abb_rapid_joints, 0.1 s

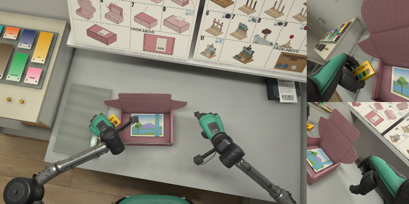R joints 56 62 -41 127 52 -64 35, 519 -159 994, 25 10 -96, 89 36 27, 41, tips 15 8 124, 15 85 125, 6 44 74, -10 40 66, -21 39 60. L joints 84 51 -76 117 45 -105 102, 514 207 941, 5 -1 -100, -72 -69 -3, 44, tips 15 -17 124, 21 -76 126, 3 -76 125, -13 -76 122, -28 -71 109. Torso joints 226. Base. Camera 286 15 2018, 30 1 -95, 3 -100 0
T_ROB_R: MoveAbsJ [56.1,62.2,-41.5,127.0,51.6,-64.2,35.2], vmax, fine, tool0;
T_ROB_R: g_MoveTo 41.4;
T_ROB_R: Set_thumb [15.2,8.1,124.4];
T_ROB_R: Set_index [15.4,85.4,125.3];
T_ROB_R: Set_middle [6.0,43.6,74.2];
T_ROB_R: Set_ring [-9.6,40.2,66.2];
T_ROB_R: Set_little [-20.9,38.7,59.7];
T_ROB_L: MoveAbsJ [84.4,51.0,-76.4,117.4,44.7,-104.8,102.2], vmax, fine, tool0;
T_ROB_L: g_MoveTo 44.0;
T_ROB_L: Set_thumb [15.2,-16.8,124.4];
T_ROB_L: Set_index [20.8,-75.7,125.5];
T_ROB_L: Set_middle [3.5,-75.8,125.5];
T_ROB_L: Set_ring [-12.8,-75.9,121.6];
T_ROB_L: Set_little [-27.8,-71.4,109.2];
Set_torso [225.5];
Set_base [0.0,0.0,0.0];

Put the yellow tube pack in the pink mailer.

T_ROB_R: MoveAbsJ [56.0,62.2,-41.5,127.0,51.6,-64.1,35.2], vmax, fine, tool0;
T_ROB_R: g_MoveTo 40.9;
T_ROB_R: Set_thumb [15.1,8.2,124.4];
T_ROB_R: Set_index [15.4,85.6,125.3];
T_ROB_R: Set_middle [6.0,43.6,74.1];
T_ROB_R: Set_ring [-9.6,40.3,65.6];
T_ROB_R: Set_little [-20.7,38.6,59.8];
T_ROB_L: MoveAbsJ [84.3,46.8,-76.6,117.7,43.8,-98.1,93.2], vmax, fine, tool0;
T_ROB_L: g_MoveTo 29.1;
T_ROB_L: Set_thumb [14.8,-36.8,120.4];
T_ROB_L: Set_index [20.2,-63.7,123.6];
T_ROB_L: Set_middle [3.8,-68.8,124.0];
T_ROB_L: Set_ring [-12.6,-74.3,121.3];
T_ROB_L: Set_little [-27.8,-71.3,109.2];
Set_base [0.1,0.0,0.0];
